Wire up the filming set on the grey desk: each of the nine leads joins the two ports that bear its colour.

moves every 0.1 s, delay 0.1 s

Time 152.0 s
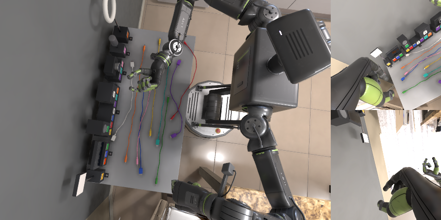C582 R466673305411457483506526404013t515527624i515566626m506544575r490540566l479539560e534681407 L516666211501600500599499486013t515473624i515433625m506456574r490460566l479461560e597659182

R475550557473527468500e506517508
R483554558475528470500e506516507
R492556558477528473500e507515508
R500556556480528476500e507515507
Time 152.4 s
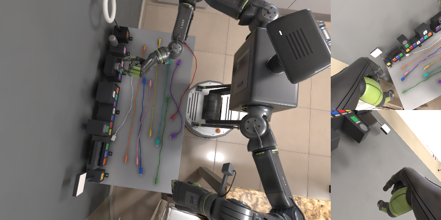C582 R457699332404502529470493405013t515527624i515566626m506544575r490540566l479539560e537689411 L516666211501600500599499486013t515473624i515433625m506456574r490460566l479461560e597659182

R508554553482528479500e506513505
R514552549485528481500e506514505
R519547546488526483500e506512504
R523543542490525485500e506510505
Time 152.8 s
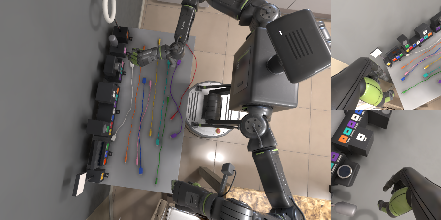C582 R464723354429538559433487427013t515527624i515566626m506544575r490540566l479539560e540695414 L516666211501600500599499486013t515473624i515433625m506456574r490460566l479461560e597659182

R525537538492524487500e505510503
R525531533494521489500e505509503
R525526529495519491500e505508503
R524522524497516493500e503504502
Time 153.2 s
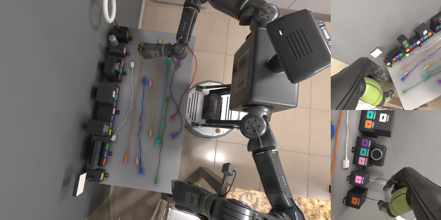C582 R476739370458554573412494454013t515527624i515566626m506544575r490540566l479539560e543699416 L516666211501600500599499486013t515473624i515433625m506456574r490460566l479461560e597659182

R521517519498513494500
R517512516499511495500
R513509512499509497500
R509505508499505498500
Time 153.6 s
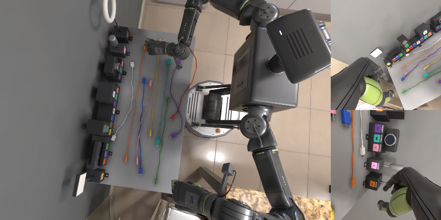C582 R484745376475559577405499469013t515527624i515566626m506544575r490540566l479539560e545701417 L516666211501600500599499486013t515473624i515433625m506456574r490460566l479461560e597659182

R505502504500502499500e499498500
hold
hold
hold
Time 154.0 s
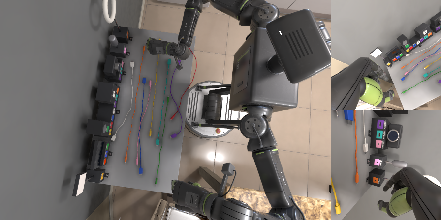C582 R485746377477559578404500471013t515527624i515566626m506544575r490540566l479539560e544700417 L516666211501600500599499486013t515473624i515433625m506456574r490460566l479461560e597659182

hold
Le492507497
Le486515494
R500500501500501500500t501501500i500499500 L500501501t500495500i500504500e485515495
R498501501500502500500t501506499i500495499m500500499r500500499l500500499 L498504503499501500500e490510497
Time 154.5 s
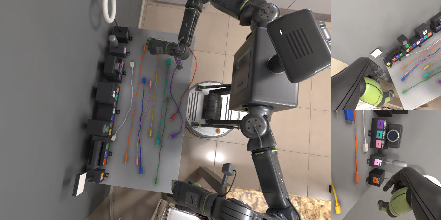C582 R485746377477559578404500471013t515527624i515566626m506544575r490540566l479539560e544700417 L516665211500600500599500486013t515473624i515433625m506456574r490460566l479461560e593663180

R496503502500503500500t500501500i499499500m500500499r499500500l501500500 L494508506497502500500t500499500i500502500
R493506503500506501500t500504499i500496499r500500499 L487516511494505500500t500495499i500504499m500500499r500500499l500500499
R489510504500509501500t500498500i500501500m500500501r500500501l500500501 L480525515492507500500t500499500i500501500m500500501r499500500l499500500
R484515505499512501500t500503499i500496499m500500499r500500499l500500499 L473532518491508500500t500495499i500504499m500500499r500500499l500500499
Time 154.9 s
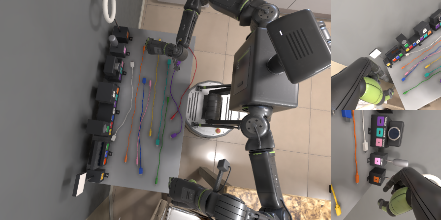C582 R483749378482558579402500478008t515530624i515563625m506544574r490540566l479539559e542702413 L512671214500600494598499480005t515467624i515438625m506456574r490460566l479461559e587666180

R481519505499514502500t500507498i501493498m500500497r500500497l500500497 L471535519490509500500t500493498i501507498m500500497r500500497l500500497
R484519505500512502500 L475530517491508501500t500502500i500500501m500500501r500500501l500500501
R489517504500509501500m500500497r500500497l501500497 L482522513493506501500t500504501m500500502
R492516504500508501500t500494502i499506502m500500503r500500503l500500503 L487518512494505501500i499496501m500500502r500500502l500500502
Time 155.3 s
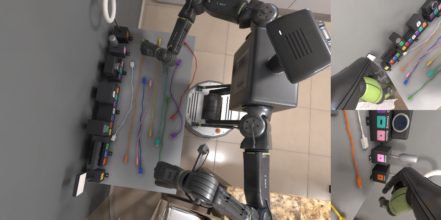C582 R476757380496559581400498497000t515536622i516556623m506544571r490540563l479539557e539708405 L500685221498598481595496469001t515465623i516441625m506457573r490460565l478461559e574673180

R491516504500507501500t500497501i499503501m500500503r500500502l500500502 L485520513493505501500
R489519504500508501500t500495502i499505502m500500503r500500503l500500503 L478529516491507501500
R488520503499509501500 L471537519490509501500
R491516502500506501500 L468540521489510502500
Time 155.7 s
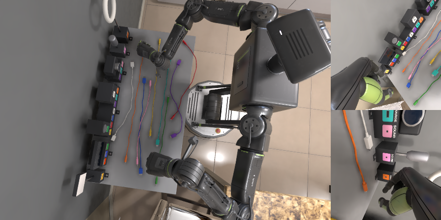C582 R471765382506558581400497509006t515532624i515562625m506543574r490540566l479539559e537713397 L491696226494595470592493461005t515468624i515439625m506456575r490460566l478461560e559686184

R495509502500504501500i500501500 L468540521489510503500
R500503502 L470539521490509505500
L471539520490509506500
L471540520491510507500
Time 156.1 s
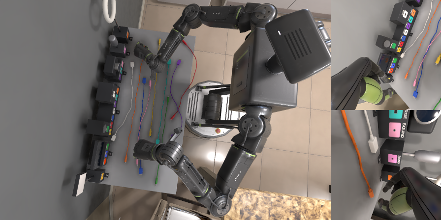C582 R469769382510559580401496515008t515530624i515563625m506543574r490540566l479539560e536714395 L476713235484589457586491450006t515468624i515439625m506456575r490460566l478461560e549698191

L470541520491510507500
L470540519492510508500
L469540519493510509500
L470540518493510510500
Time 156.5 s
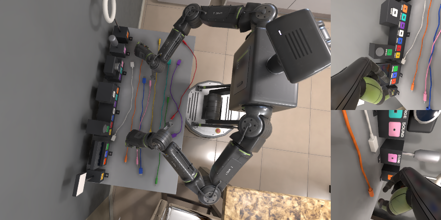C582 R470769382510559580401496515008t515530624i515563625m506544574r490540566l479539560e536714395 L462730244469581450578493438006t515468624i515439625m506456575r490460566l478461560e544709198

L472539517493510510500
R501499501 L478531514495508508500
L483523511497507507500
L485520508497506506500
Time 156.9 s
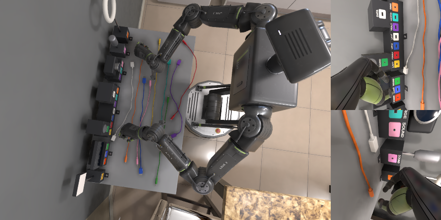C582 R469769382509559580401496514008t515530624i515563625m506544574r490540566l479539560e536714395 L450745251453572449571496429006t515468624i515439625m506456575r490460566l478461560e542717204

L485522509497505506500
L479530512496507508500
L476537515495508509500
L482538512496507506500
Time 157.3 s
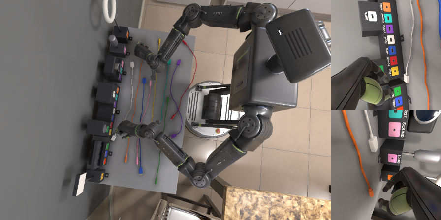C582 R470769382509559580401496514008t515530624i515563625m506544574r490540566l479539560e536714395 L441756256441564450564499423006t515468624i515439625m506456575r490460566l478461560e541724211

L491534507497504504500
L497523502
L500514501500501501500
L501505500
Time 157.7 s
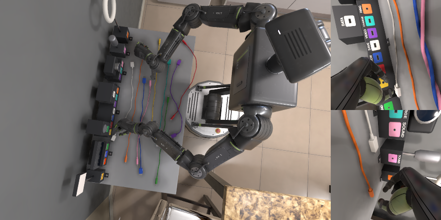C582 R469769382509559580401496514008t515530624i515563625m506544574r490540566l479539560e536714395 L437769259435559451560500420006t515468624i515439625m506456575r490460566l478461560e542729216

hold
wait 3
L501498500
L501497500
hold
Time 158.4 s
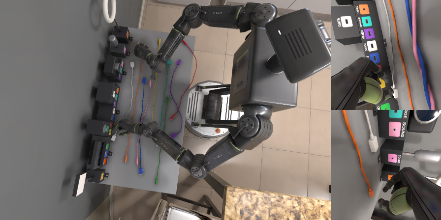C582 R469769382509559580401496514008t515530624i515563625m506544574r490540566l479539560e536714395 L437770259435559452559500420006t515468624i515439625m506456575r490460566l478461560e542729215

hold
L501499501
R501503501 L497500502
R500509502e498501495 L493502504
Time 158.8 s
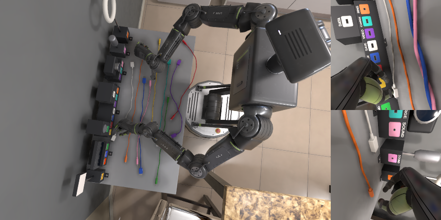C582 R469769382509559580401496514008t515530624i515563625m506544574r490540566l479539560e536714394 L436770259435559452559500420006t515468624i515439625m506456575r490460566l478461560e541729216

R500515502 L491506505501499500500
R500517501500501501500 L491509506
R501515501 L495509503
R501510501 L499507501
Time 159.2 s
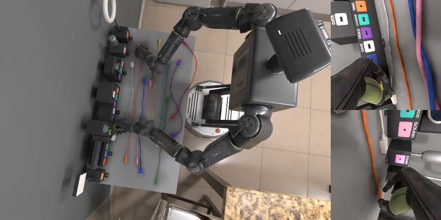C582 R469776383510559580401496515008t515530624i515563625m506544574r490540566l479539560e537717392 L432774261436559452560500420006t515468624i515439625m506456575r490460566l478461560e539731220

R502505501 L502504501
R502502500
hold
hold
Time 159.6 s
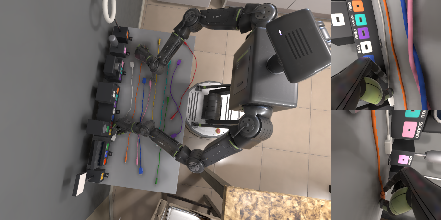C582 R469777383510558581401495515007t513531624i515563625m506544574r490540566l479539560e537718391 L432775261435559452560501420006t515468624i515438625m506456575r490460566l478461560e539732221

Rt502504500i500495500 Lt500495500i501504500
R501502501
Rt502505500i501494500 Lt500495500i501505500
Rt502505500i501493499 L501500500500500500500t500495500i501506500
Ri501492499 Lt500496500i501506500
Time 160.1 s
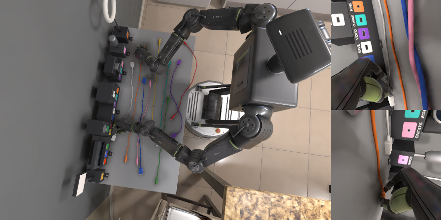C582 R469777383509558581401495515002t513535624i515561626m506544574r490540566l479539560e537718391 L432775261435559452560501420000t515462624i516442626m506457574r490460566l478461560e539732221

Rt502505500i501491499 Lt500495500i501507500
Rt502502499i501494498 Lt500494500i501508499
Rt502506498i502491497m500500499r500500499l500500499 L501500499t500493500i501509498
R503499501t502510496i502487495m500500497r500500497l500500497 L503497499t500493499i501509497
